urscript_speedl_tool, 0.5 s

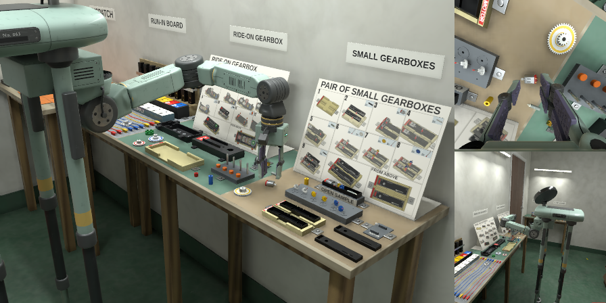R 125 581 1286, 0 100 0, -91 0 42, 36. Base. Camera 628, 0 37 93, 100 1 0

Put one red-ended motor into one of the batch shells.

speedl(in_tool([0.002, 0.001, 0.029, 0.00, 0.00, 0.00]), a=5)
rq_move(178)
set_base([0.000, 0.000, 0.000])
